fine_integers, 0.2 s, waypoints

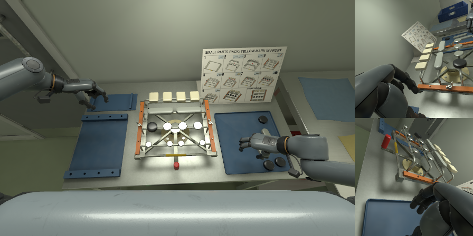R 323 -311 106, 0 0 -100, 56 83 0, 54, tips 16 12 124, 27 82 125, 6 82 125, -13 40 66. L 493 322 231, -12 -23 -97, -64 76 -11, 24, tips 17 -18 124, 26 -74 125, 6 -44 75, -13 -40 66. Base. Head 0 60. Camera 117 0 753, 50 0 -87, 0 -100 0
32340,-31148,10641,9168,30022,-3,5357,1649,1172,12375,2673,8183,12500,560,8177,12500,-1308,3993,6642,49346,32177,23108,9867,-27689,2717,2420,1687,-1847,12388,2603,-7446,12501,560,-4388,7487,-1309,-4000,6637,0,0,0,-17,10458

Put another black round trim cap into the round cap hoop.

30941,-36647,7731,8247,30289,-2,5361,1640,1185,12376,2699,8198,12501,560,8181,12496,-1322,4022,6599,49349,32189,23100,9867,-27691,2709,2423,1654,-1770,12373,2600,-7449,12491,560,-4390,7480,-1328,-4050,6646,-1,-6,-4,-6,10457
